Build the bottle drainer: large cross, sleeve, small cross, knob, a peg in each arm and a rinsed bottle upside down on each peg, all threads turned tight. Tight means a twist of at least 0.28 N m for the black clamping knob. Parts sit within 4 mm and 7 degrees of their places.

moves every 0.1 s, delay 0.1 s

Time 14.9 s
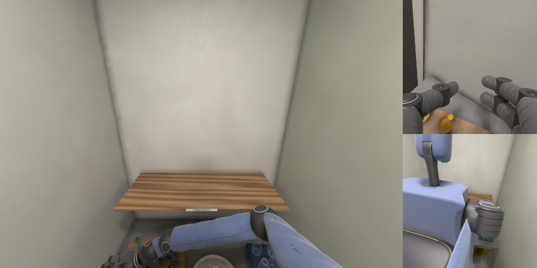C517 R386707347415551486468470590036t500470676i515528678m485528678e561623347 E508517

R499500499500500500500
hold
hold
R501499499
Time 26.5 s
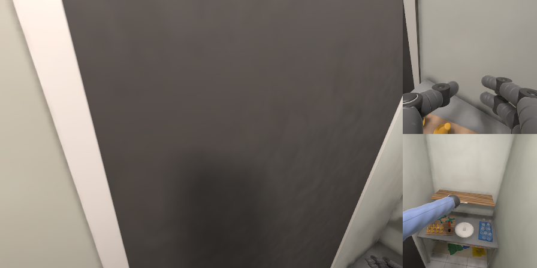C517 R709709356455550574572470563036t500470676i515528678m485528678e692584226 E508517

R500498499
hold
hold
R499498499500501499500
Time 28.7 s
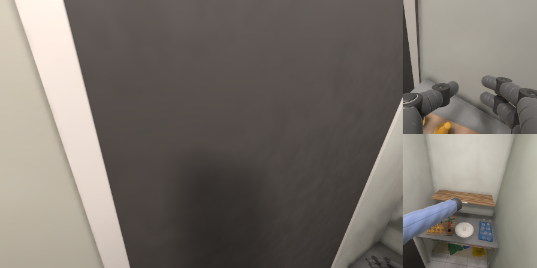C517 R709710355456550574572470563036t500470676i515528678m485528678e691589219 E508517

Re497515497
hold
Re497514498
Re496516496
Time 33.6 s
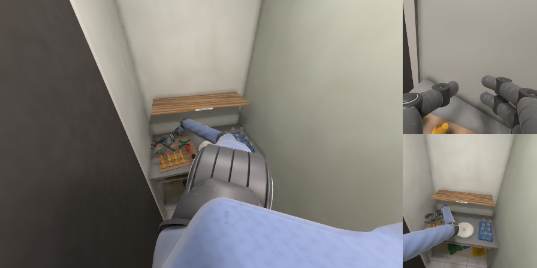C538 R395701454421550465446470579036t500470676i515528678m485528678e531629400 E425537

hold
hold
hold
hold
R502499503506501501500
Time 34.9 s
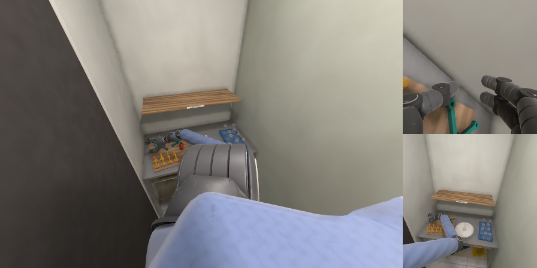C538 R384707468416551520462420547036t500470676i515528678m485528678e541644386 E423538

R488516518523524491500
R489515518517525485500e462532478
R491515518510525481500e450524488
R494512516502522478500
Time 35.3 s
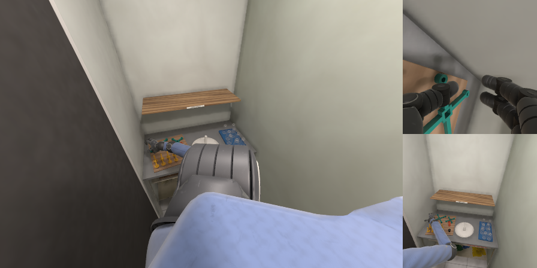C538 R380716480445555563459416536036t500470676i515528678m485528678e528660374 E423538

R498509516496518477500
R501505517493513478500
R503502516489509479500
R503500515486506481500
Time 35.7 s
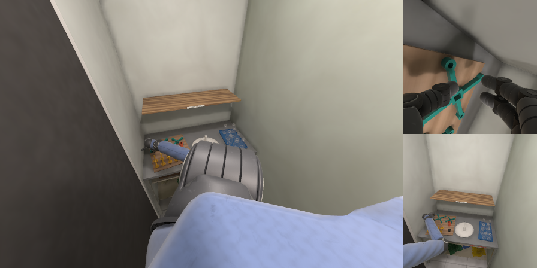C538 R382721486475571565445434551036t500470676i515528678m485528678e513659377 E423538

R503499513485502483500
R503497511483497485500
R502497510482496486500
R501497509483494488500e438476507
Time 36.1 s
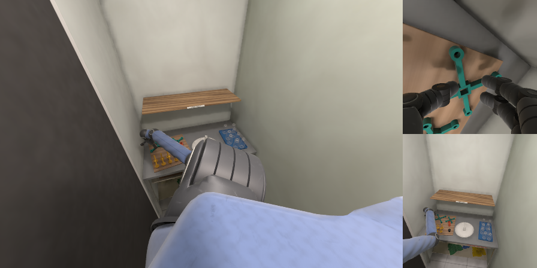C538 R384722492496590543431467564036t500470676i515528678m485528678e482654380 E423538

R500497507483492491500e444473508
R500497505483492492500e448465513
R499496505485492493500e454457519
R498496503487492494500
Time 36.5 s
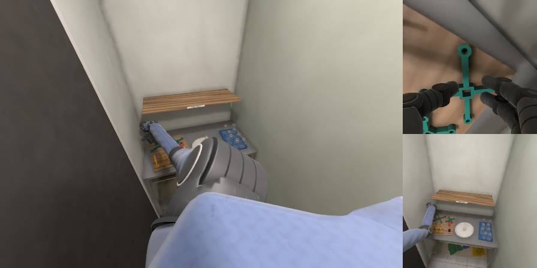C538 R384723494503598521421489561036t500470676i515528678m485528678e466646382 E423538

R499496501491493496500
R501496499496496498500
R502496498
hold
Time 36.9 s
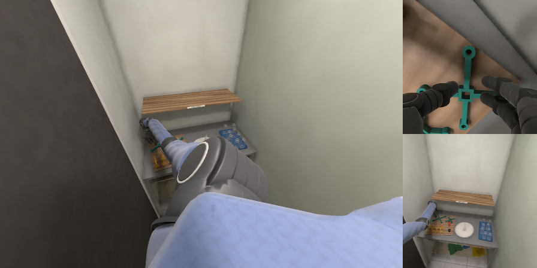C538 R383723495507599510416500554036t500470676i515528678m485528678e456633388 E423538

hold
R501507497500501500500
R502517496
R504525495
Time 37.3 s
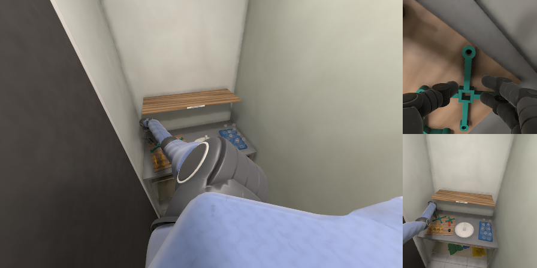C538 R383726495507599510417500555036t500470676i515528678m485528678e455633388 E423538

R505527496500501500500
R504522496
R502514496
R501505496
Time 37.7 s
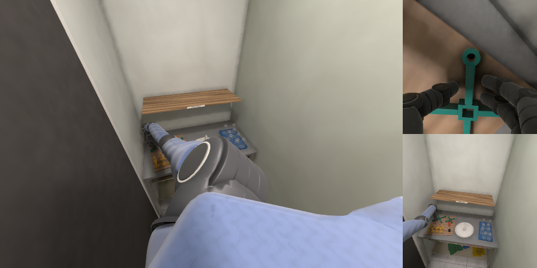C538 R384737494507599510417500556035t500470676i515527677m485528678e452629389 E423538

hold
R503502495i500502502
Ri500502502
Rt500504500i500499501m500496500
R502501495i500498501
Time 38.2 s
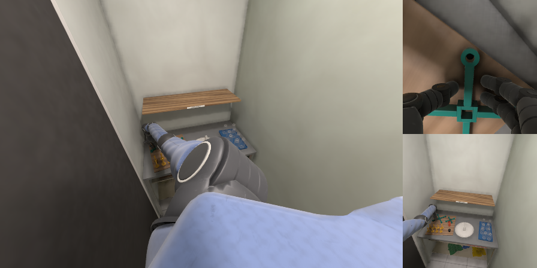C538 R384737495506599510417500556035t500470676i515527677m485528678e452628390 E423538

R502500495t500505500i500497501m500496500
Rt500505500m500496500
Rt500505500i500497501m500496500
Rt500505500i500497501m500496500
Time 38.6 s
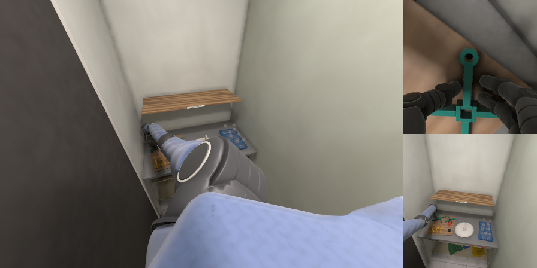C538 R384737495506599510417499556026t500476677i515525677m485522678e452628390 E423538

Rt500505500i500496501m500496500
Rt500505500m500496500
Rt500505500i500495500m500496500
Rt500505500i500495500m500496500
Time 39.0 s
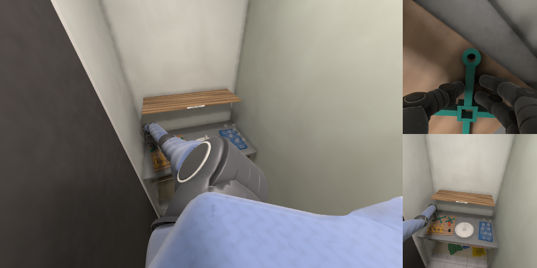C538 R384737495506599510417499556018t500481677i515525678m485518678e452629390 E423538

Rt500505500m500496500
R504500494t500500499i500495500m500501500
R505494494499499499500i500494500m500501500
R508486495500498499500
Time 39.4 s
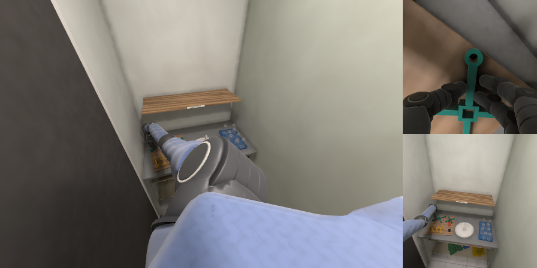C538 R384737495506599510417499556015t500483677i515524679m485518678e453629390 E423538

R516478501503493501500i500494500e522509504
R527475506505488502500t500499501i500498500e535507510
R535473510506486503500t500504498i500496498m500495498e542501516
R538473512507484503500t500506498i500496498m500494498e548495520
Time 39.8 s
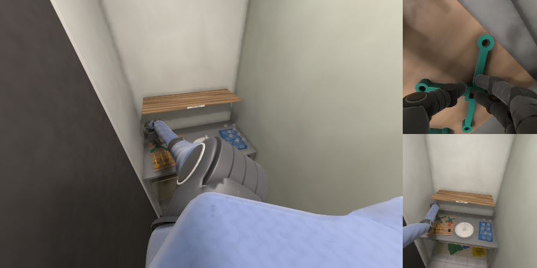C538 R393729497503599517411495545013t500483676i515517678m485518678e465636389 E423538

R541473513507483502500t500504500i500495500m500495500e555487524
R539476510506485502500t500501502i500497501e554482524
R536479507505487502500t500501502i500497501m500497501e551479522
R534481506504487502500t500503500i500496500m500496500e550476520
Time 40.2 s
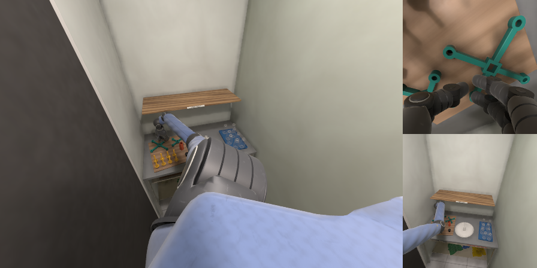C538 R408718503495596528403488522003t500487676i515513678m485513678e490635397 E423538

R532483504504488502500t500505500i500495500m500495500e546480515
R530484502504490501500t500502500i500499500m500499500e540488507
R529486501504491501500t500509496i500493497m500493497e536491504
R529486502504491501500t500516492i500487494m500487494
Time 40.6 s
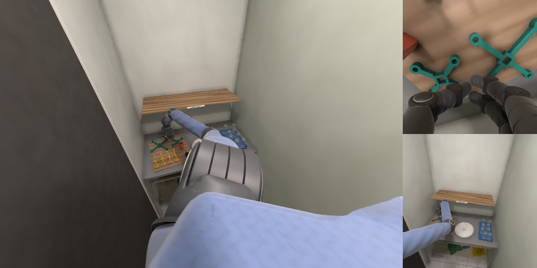C538 R421712505488593534401486505000t500491676i515509678m485509678e513627403 E423538

R527487500505492500500t500519490i500485493m500485493
R527488499505493500500t500514493i500489495m500489495
R526490498505494500500t500508497i500494498m500494498
R526489499505494500500t500501499i500499500m500499500
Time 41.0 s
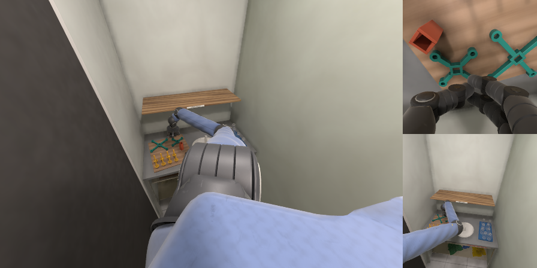C538 R433707506484591539401486492000t500496674i515505676m485505676e532622403 E423538

R527489498505494500500t500498501i500502501m500502501
R528490497505495499500
R529491496505495498500
R529491496505495498500
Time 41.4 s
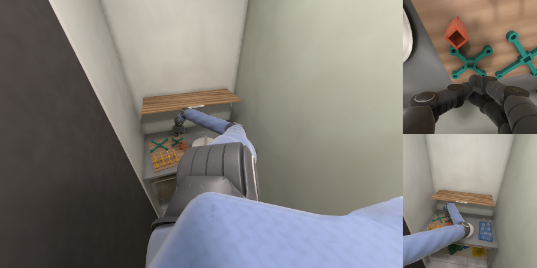C538 R444703506481587545402488482000t500493675i515507677m485507677e547618401 E423538

R532491495505495498500m500499500
R536491494505495498500t500501500i500499500
R540490492505496497500
R546489488502496495500
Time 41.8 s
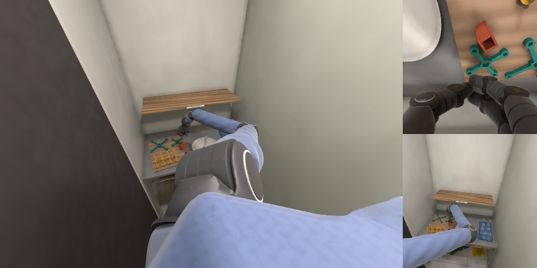C538 R459699504481585550404493474000t500494676i515507677m485507678e563615396 E423538

R551488485499496493500
R552488481493497492500
R550489477487499492500
R540492474478500492500
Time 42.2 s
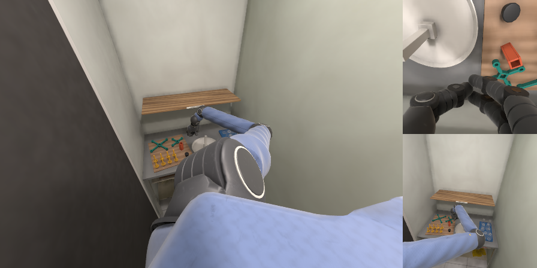C538 R481694497486589544405501469000t500494676i515507678m485507678e577611390 E423538

R530496472472501492500
R521494480478502494500e478468527
R518493488488501495500e490468519
R512494493494500497500e493478513
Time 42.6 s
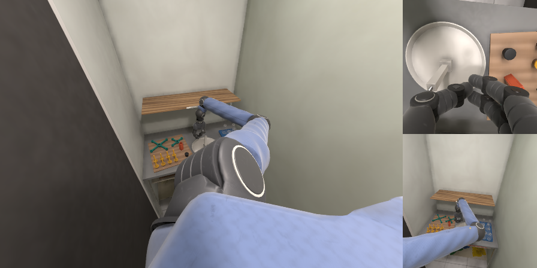C538 R494693487494599515405499470000t500494676i515507678m485507678e575602396 E423538

hold
R500497499499500499500
hold
hold
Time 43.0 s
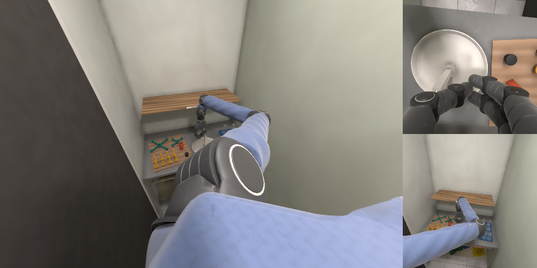C538 R496691486496599512405500469000t500494676i515507678m485507678e574596398 E423538

hold
R500498498
R500498497
R501498497
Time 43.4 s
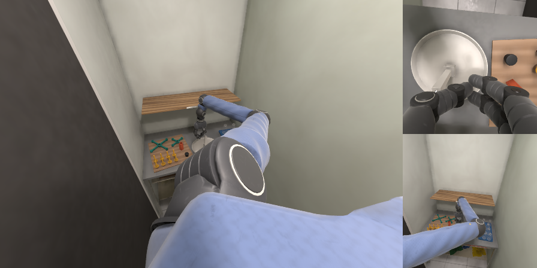C538 R496691486496599511405500469000t500494676i515507678m485507678e574596398 E423538

R501498498
hold
hold
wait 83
R498497497503496503500t500499500i500500499m500500499
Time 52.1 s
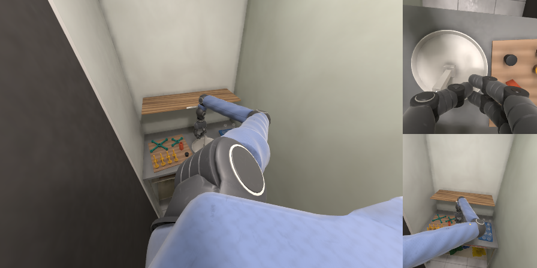C538 R496691486496599511405500469000t500494676i515507678m485507678e574596398 E423538

R496497495507491506500t500492501i500507501m500507501
R492497494513485509500t500482501i500517501m500517501
R486497494518481512500t500479501i500520501m500520501
R478498496522480512500m500515500
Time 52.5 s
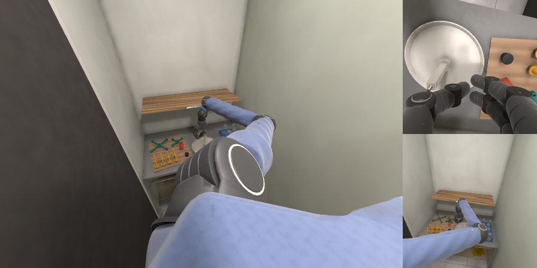C538 R494691485487597520410497457006t500486677i515514678m485514678e582602391 E423538

R471501499524480511500t500492500
R462506502527481508500
R453510503529484505500
R448513505528488502500
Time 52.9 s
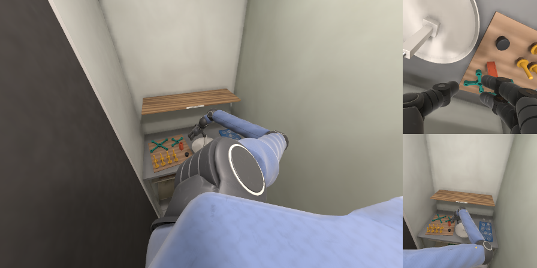C538 R480692486465582544427505432035t500470677i515528678m485528678e593616375 E423538

R445516506526492500500e483526496
R445518507523496497500
R446519507520500494500
R451519506514503492500
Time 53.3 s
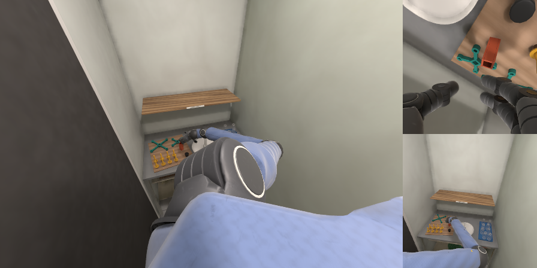C538 R457699490459562567437534430036t500470677i515528678m485528678e586626373 E423538

R455517505509504492500
R459515503505504492500e452506528
R466513503500504492500e455503525
R470511503497505492500
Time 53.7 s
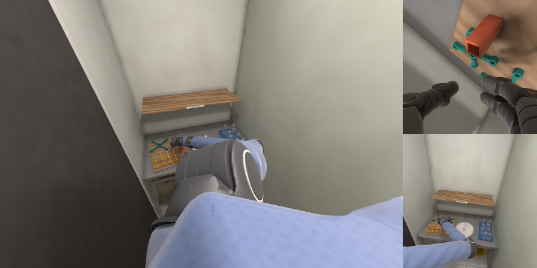C538 R438708493470556577439551439036t500470677i515528678m485529678e568631384 E423538

R472510502496505492500
R474508502493504493500
R477506502490503494500
R480506502488503495500
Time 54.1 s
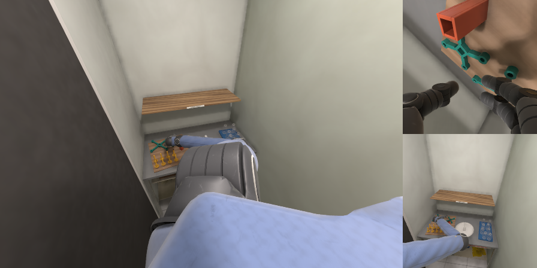C538 R426714495483564575441554440036t500470677i515528678m485529678e549637389 E423538

R481506502487503495500
R481505502487502496500
R483504502486501497500
R486503502485501498500
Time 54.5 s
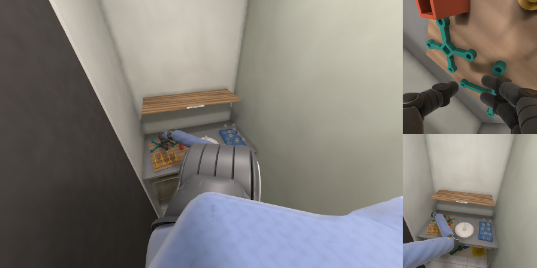C538 R416719496491580560442545432036t500470677i515528678m485529678e524650385 E423538

R487502502484501498500
R487502502484500498500
R488501503485500499500
R489501503485500500500
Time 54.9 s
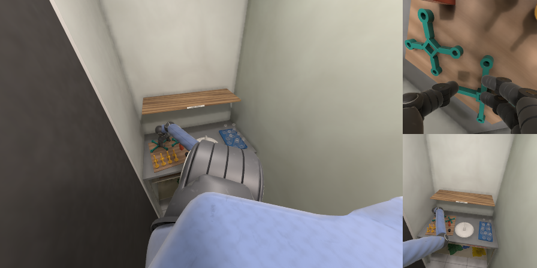C538 R411721497493591542443530424036t500470677i515528678m485529678e506652384 E423538

R490501503484499500500
R490500502484499500500
R491499502486499501500e456464520
R492499502488499502500
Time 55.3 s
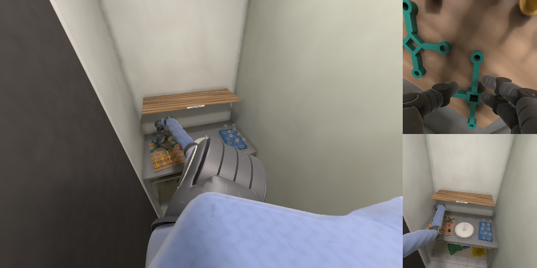C538 R406723497492598519444511418036t500470677i515528678m485529678e485644390 E423538

R496499499493499501500
R500497498
R501496499500500500500
hold
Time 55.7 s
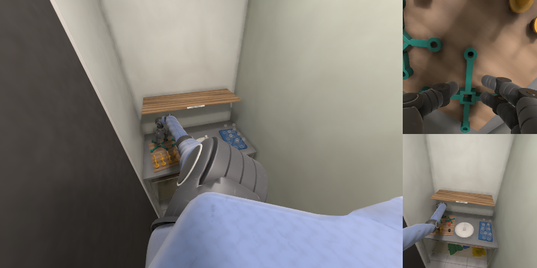C538 R403724497490599507445500417036t500470677i515528678m485529678e476635394 E423538

hold
R501504501
R500513502501501500500
R500523500
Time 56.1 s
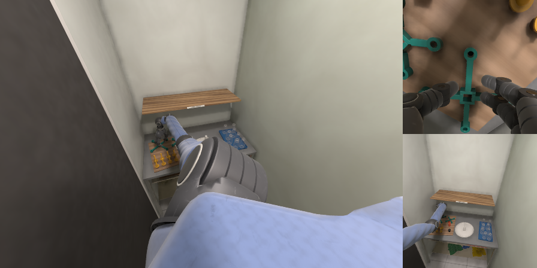C538 R403726498490599506445500417036t500470677i515528678m485528678e475634395 E423538

R500525500
R501520499
R502513498
R502506497
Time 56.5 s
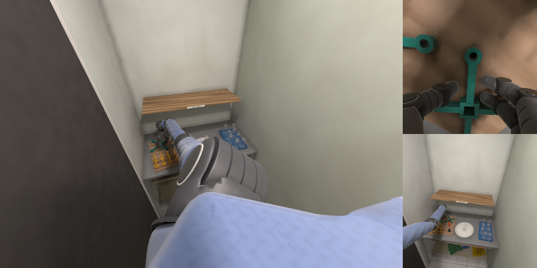C538 R403736499490599506444500417036t500470677i515528678m485529678e474633395 E423538

hold
hold
hold
Ri500501501
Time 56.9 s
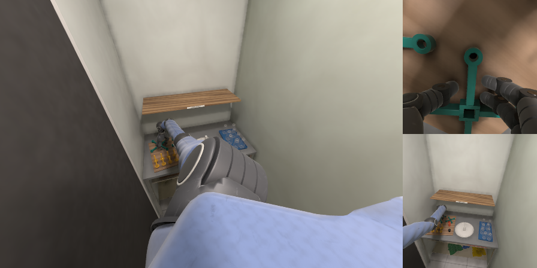C538 R403737499490599506444499417036t500470677i515528677m485529678e472632396 E423538

hold
hold
R502500496t500506500i500497501m500495500
R502498496
Rt500506500i500496501m500495500
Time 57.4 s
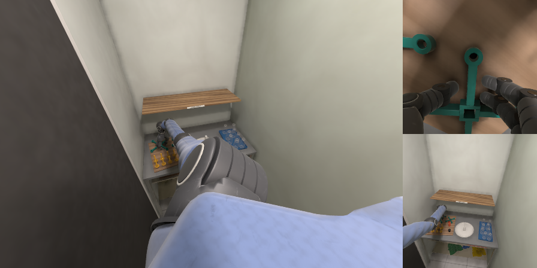C538 R403737499490599506444499417034t500471677i515528677m485528678e473632396 E423538

Rt500506500i500496500m500495500
Rt500506500i500495500m500495500
R502499497t500506500i500494500m500495500
Rt500506500m500495500
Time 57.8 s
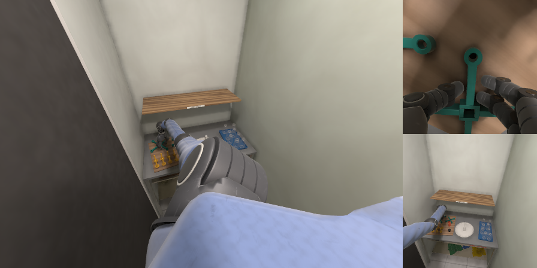C538 R403737499490599507444500417022t500479677i515527678m485521678e473633395 E423538

Rt500506500i500494500m500495500
Rt500506500i500493499m500499500
Rt500500499
Ri500493499
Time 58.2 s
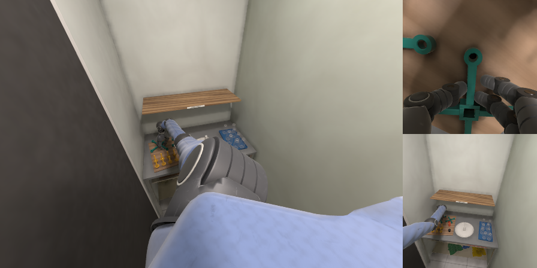C538 R403736499490599507444500417015t500485678i515526679m485518679e473633396 E423538

Ri500494499
hold
Ri500494499
hold
R501499497501500500500
Ri500494499
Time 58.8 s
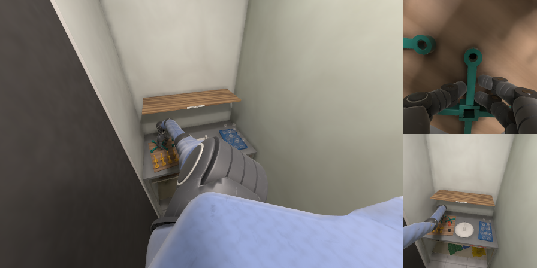C538 R403737499490599507444500417014t500483677i515522678m485519679e473633395 E423538

Rt500507497i500495498m500493497
Rt500515494i500490496m500487495
R501497497t500520490i500486494m500483493
R501495497t500519491i500487495
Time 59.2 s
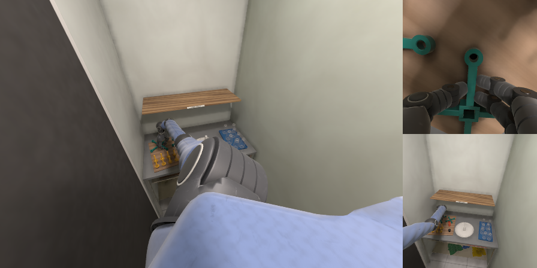C538 R403737499490599507444500417009t500486675i515518677m485517678e474633395 E423538

Rm500483493
Rt500515493i500489496m500484494
R501496498t500512495i500492498m500488496
hold
Rt500512495
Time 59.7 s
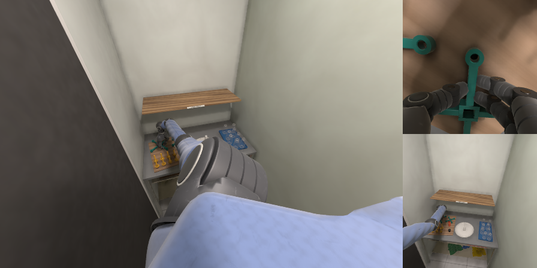C538 R403736499490599507444500417009t500486675i515518677m485517678e474634395 E423538

R501497497
R501496497
R501492497
R502487497
R502484498
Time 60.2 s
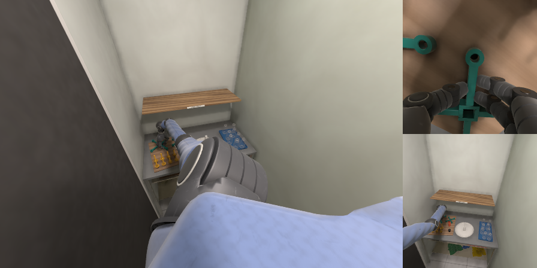C538 R403735498490599507444500417009t500486675i515518677m485517678e475634394 E423538

R501485498
R500490498t500514494i500490497m500486495
R500495497t500516493i500488496m500484494
R501497497t500518491i500487495m500483493
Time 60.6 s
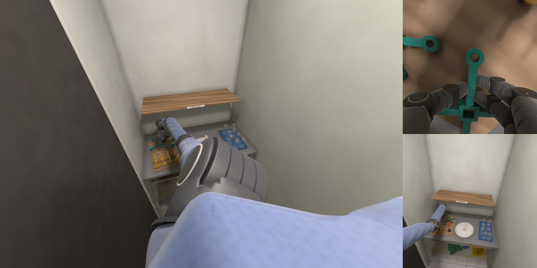C538 R403731499490599507444501417009t500486675i515518677m485517678e475634395 E423538

hold
hold
Rm500483493
R501496497
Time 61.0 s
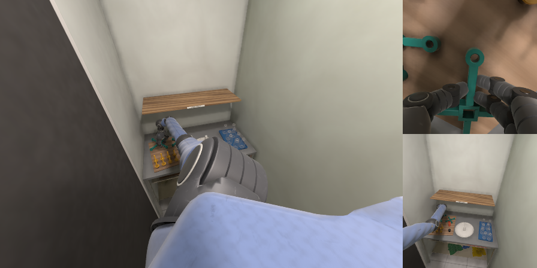C538 R403731499490599507444500417008t500487675i515518677m485517678e476634395 E423538

R501496496
hold
hold
hold
R504496501502505499500
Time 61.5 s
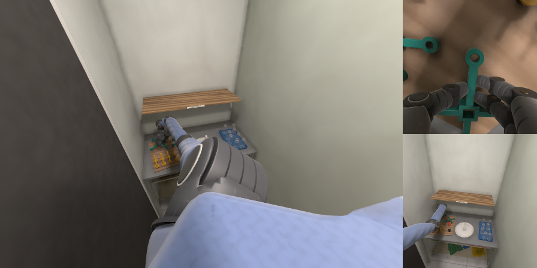C538 R403730498490599507444500417008t500487675i515518677m485517678e476634395 E423538

R509494505504512498500e501505497
R516492509505520497500e506511493
R523491512507527497500
R526488510507530497500
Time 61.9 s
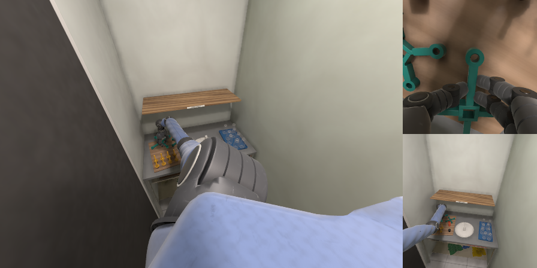C538 R408729501495599513430506429008t500487675i515518677m485517678e478639392 E423538

R529486507507532498500
R532483504506532499500
R535481502506532501500
R537479500505533502500
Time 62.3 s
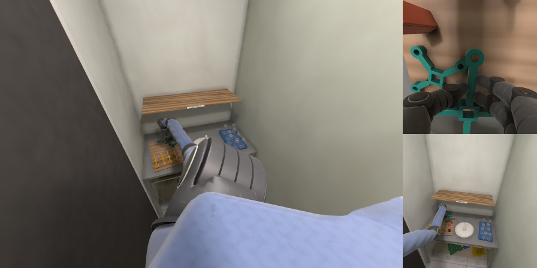C538 R421724506507597522406514469008t500487675i515518677m485517678e485647387 E423538

R539477498504532502500
R542474497504532503500
R545473496504532504500
R548471496503531505500
